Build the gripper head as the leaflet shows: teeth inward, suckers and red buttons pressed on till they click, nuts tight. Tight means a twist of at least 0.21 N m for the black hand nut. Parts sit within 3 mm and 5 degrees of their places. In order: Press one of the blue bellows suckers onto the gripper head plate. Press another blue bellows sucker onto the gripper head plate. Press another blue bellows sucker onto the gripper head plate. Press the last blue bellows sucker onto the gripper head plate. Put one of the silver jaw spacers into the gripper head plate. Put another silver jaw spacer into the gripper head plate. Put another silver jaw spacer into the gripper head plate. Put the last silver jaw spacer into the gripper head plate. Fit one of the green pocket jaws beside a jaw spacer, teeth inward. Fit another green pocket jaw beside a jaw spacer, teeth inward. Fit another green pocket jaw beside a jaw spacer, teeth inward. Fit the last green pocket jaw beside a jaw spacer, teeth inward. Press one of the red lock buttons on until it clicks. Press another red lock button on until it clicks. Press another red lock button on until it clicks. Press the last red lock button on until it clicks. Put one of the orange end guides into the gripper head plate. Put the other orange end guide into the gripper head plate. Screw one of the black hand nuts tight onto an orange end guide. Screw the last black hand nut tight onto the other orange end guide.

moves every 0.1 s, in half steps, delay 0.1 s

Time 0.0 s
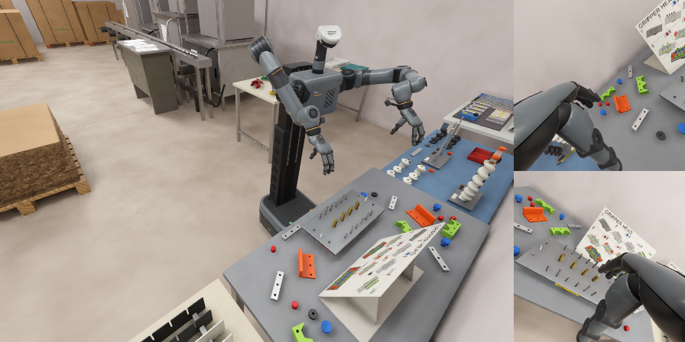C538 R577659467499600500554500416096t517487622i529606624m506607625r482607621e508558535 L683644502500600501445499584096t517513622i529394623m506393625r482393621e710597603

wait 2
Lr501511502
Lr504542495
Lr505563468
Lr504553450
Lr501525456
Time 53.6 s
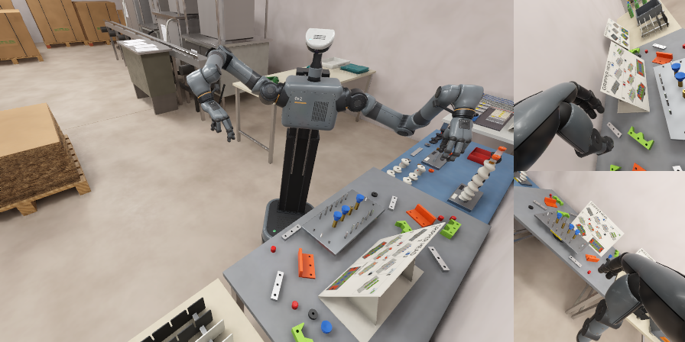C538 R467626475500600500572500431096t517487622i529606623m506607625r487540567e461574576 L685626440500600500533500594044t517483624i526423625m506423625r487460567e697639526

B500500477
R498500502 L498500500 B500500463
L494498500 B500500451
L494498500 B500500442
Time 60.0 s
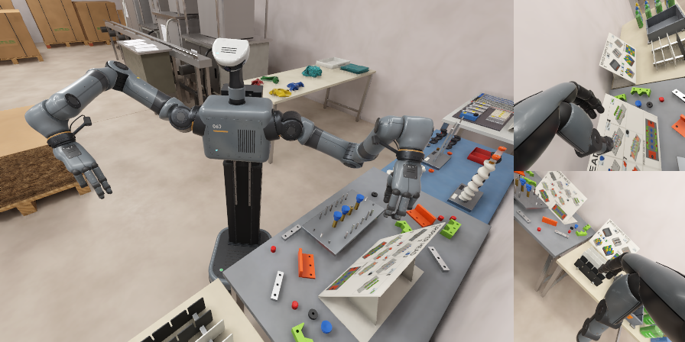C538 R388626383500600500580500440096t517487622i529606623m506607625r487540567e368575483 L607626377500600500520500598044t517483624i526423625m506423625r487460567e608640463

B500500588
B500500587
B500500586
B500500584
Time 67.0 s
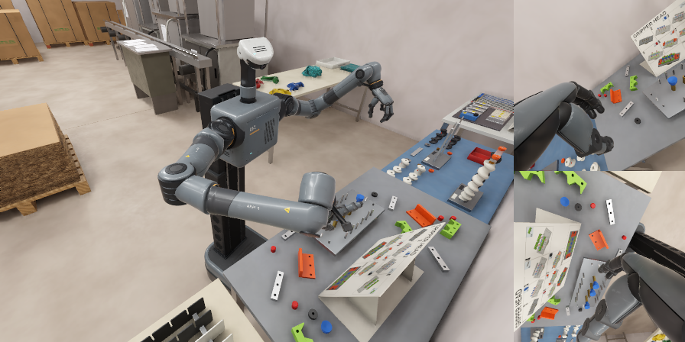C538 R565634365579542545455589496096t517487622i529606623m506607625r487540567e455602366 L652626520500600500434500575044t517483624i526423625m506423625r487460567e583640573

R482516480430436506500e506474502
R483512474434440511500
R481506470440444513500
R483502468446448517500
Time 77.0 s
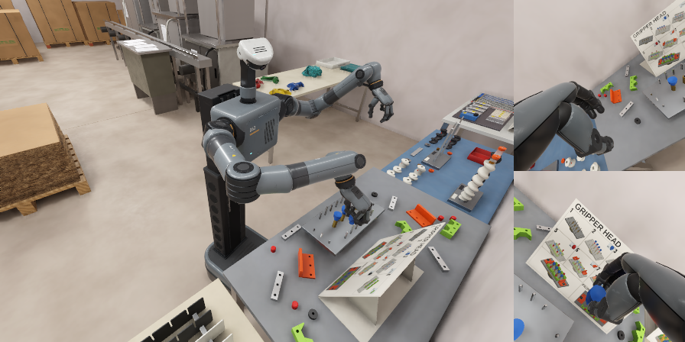C538 R594665399500600501574501433022t517528623i525567625m506565625r487542557e499605370 L652626520500600500434500575044t517483624i526423625m506423625r487460567e583640573

R542526595502476498500
R542528595502474500500
R540530593500474500500
R540532593500476498500
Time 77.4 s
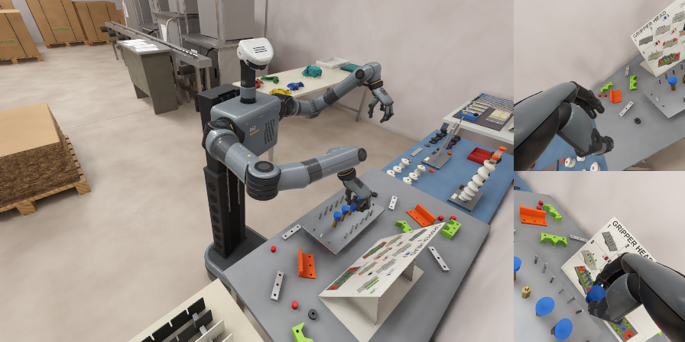C538 R603672419500600501585501448022t517528623i525567625m506565625r487542557e511609377 L652626520500600500434500575044t517483624i526423625m506423625r487460567e583640573

R538536591500478498500
R536540585502478500500
R530538571502480500500
R525536555500486498500
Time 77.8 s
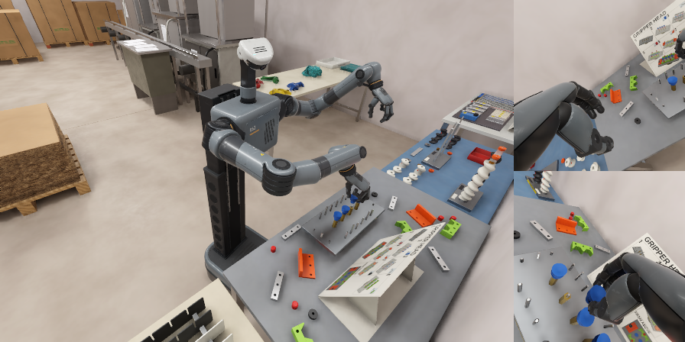C538 R611680437499600502593501462022t517528623i525567625m506565625r487542557e522614387 L652626520500600500434500575044t517483624i526423625m506423625r487460567e583640573

R513536532500492498500
R504536514
R500522502
hold
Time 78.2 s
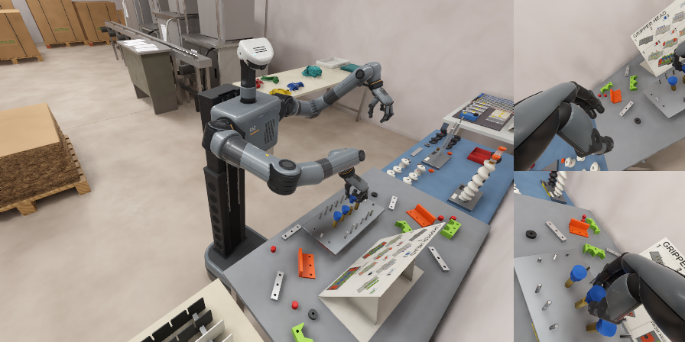C538 R613686442500600502594501465022t517528623i525567625m506565625r487542557e525618390 L652626520500600500434500575044t517483624i526423625m506423625r487460567e583640573

hold
R500500500
hold
R504506494500498498500
R508510490
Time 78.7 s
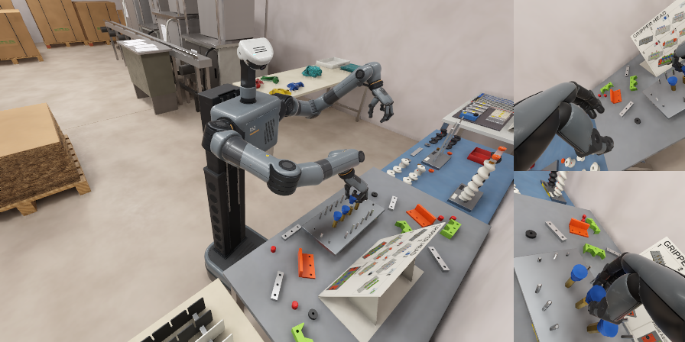C538 R613687442500600502594500466022t517528623i525567625m506565625r487542557e525618390 L652626520500600500434500575044t517483624i526423625m506423625r487460567e583640573

R506512492
R502510498i499487496m500489495r500501499
R500510500
R500510500
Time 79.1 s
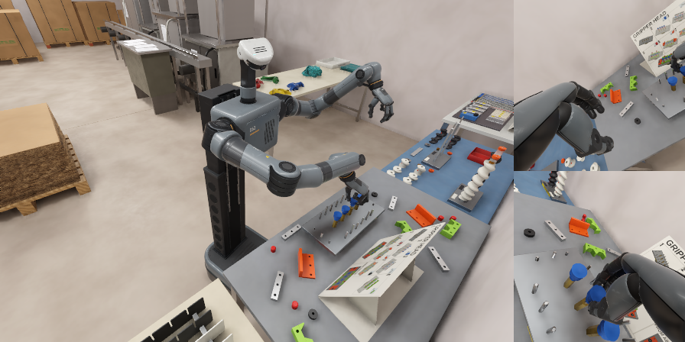C538 R614689441501600502594500466022t517527623i525567624m506565624r486543556e525619391 L652626520500600500434500575044t517483624i526423625m506423625r487460567e583640573

R500512500
R500512500
R500508500
hold
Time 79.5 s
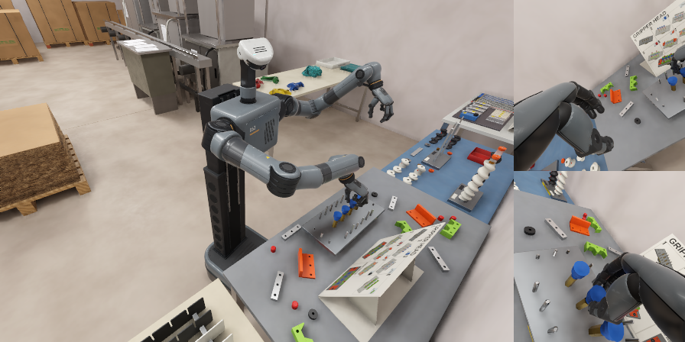C538 R614692441501600502594500466022t517527623i525567624m506565624r486543556e525620391 L652626520500600500434500575044t517483624i526423625m506423625r487460567e583640573

hold
hold
R500504500
R500510500
R500514500
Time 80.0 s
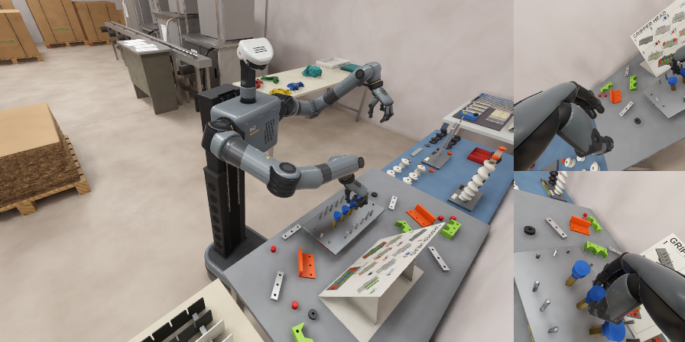C538 R614692441501600502594500466022t517527623i525567624m506565624r486543556e525621391 L652626520500600500434500575044t517483624i526423625m506423625r487460567e583640573

R498518500
R498518500
R500516500
hold
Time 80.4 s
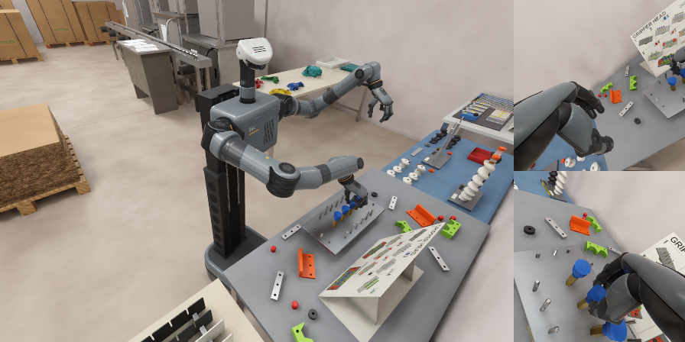C538 R614693441501600502594499466022t517527623i525566624m506564623r486543556e525621391 L651626520500600500434500575044t517483624i526423625m506423625r487460567e583640573

hold
R500504502
R498494502e496506498
R500494502e496506498 L502500500
Re498498498
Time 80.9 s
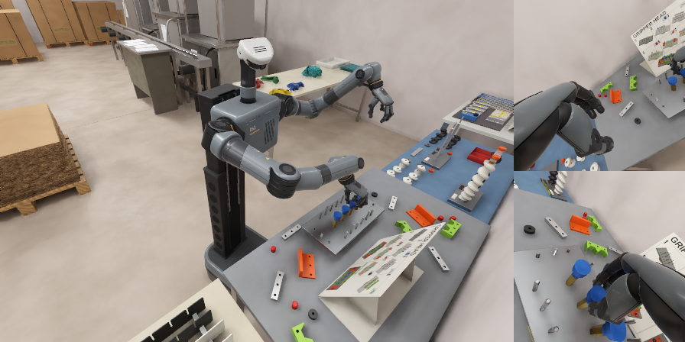C538 R615693441501600502594500466022t517527623i525566624m506564624r486543556e525622391 L652626520500600500434500575044t517483624i526423625m506423625r487460567e583639573

R498494500
hold
Rt502517496i499491498m500492498 L502502498t500497500i500503500m500503500
Rt501506499i500497499m500497499 L510510484500498500500t500496500i500502500m500502500
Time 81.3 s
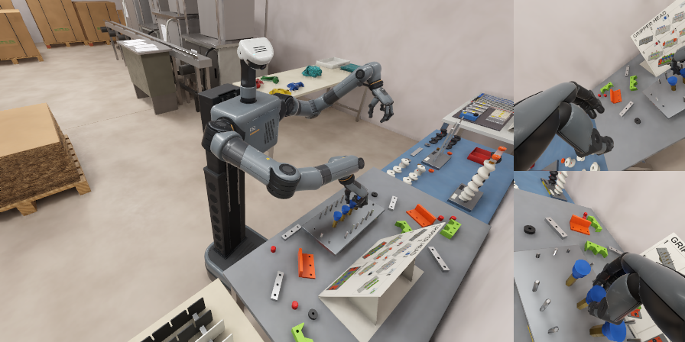C538 R614693441501600502594500466022t517527623i525567624m506565624r486543556e525621391 L653627519500600500434500575042t517482624i526424625m506424625r487460567e583639573

R498492500t500499500i500501500m500501500 L521524470500496500500t500489498i500505499m500505499r500500498
R496472496502502500500t500499500i500501500 L531544461500494500500t500498500i500501500m500501500r500499500
R492448488500504500500t500498500i500501500m500501500 L537564455500492500500t500491498i500505499m500505499r500500499
R479434470500512500500t500498500i500501500m500502500 L539576451500490498500t500504501i500499501m500500501r500500501
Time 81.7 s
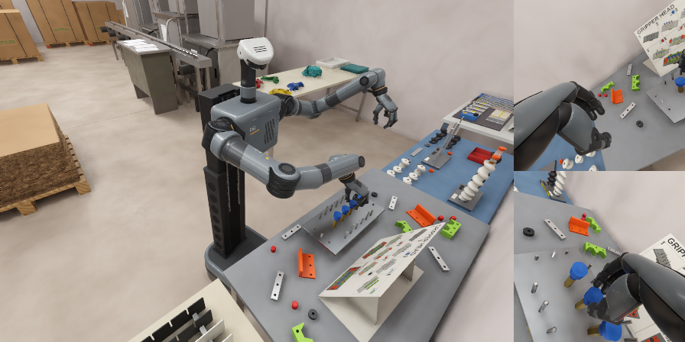C538 R613685439501600502593500464026t517525624i525569625m506566624r486543556e524618389 L660637511499600501430499572030t517475623i526428624m506428624r487460566e585640571

R465432447500518500500t500493500i501507500m500508500r500498504 L539580447500492498500
R456434429500524500500t500492500i501508500m500510500r500499505 L539584447498492498500
R452438421500526502500r500499505 L539586447498492498500m500499500
R448442419500528502500r500499506 L539588449500492498500
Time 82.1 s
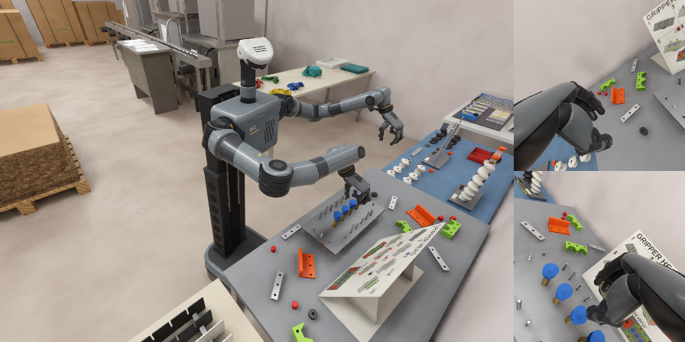C538 R604671424502600502585499448042t517517624i526576625m506576624r487542561e515610380 L668656500499600501426499568037t517480624i526426625m506426625r487460566e587644566

R446446419500530502500m500502500r500499505 L539588451500492498500
R444450419500530502500r500499504 L539588453498492498500
R442450417500530502500 L537588453498492498500
R438452417500530504500r500500501 L535590453500492498500
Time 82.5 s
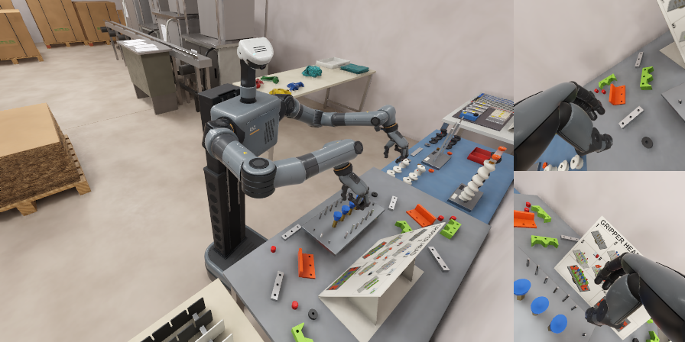C538 R594661408502600502574499432044t517517624i526577625m506577625r487540566e502603372 L676672491500600501423499564037t517480624i526426625m506426625r487460566e589649558

R436454419498530504500 L535590455500492498500
R434456421498530502500 L535592457498492498500
R432456422500530502500 L533592459498494498500
R430458422500532502500 L529594461500494498500
